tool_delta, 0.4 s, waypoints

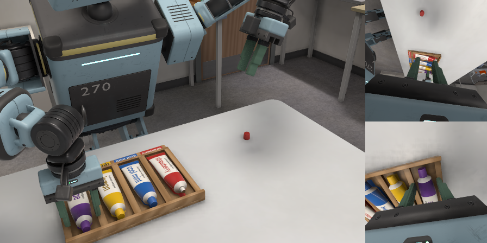R -234 522 512, 0 100 0, -90 0 -43, 52. L 139 320 770, -37 91 -20, 38 -5 -92, 30. Base. Camera 553, -2 51 86, 100 5 0

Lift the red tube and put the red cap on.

R500498481500500500500 L526483528500513491500
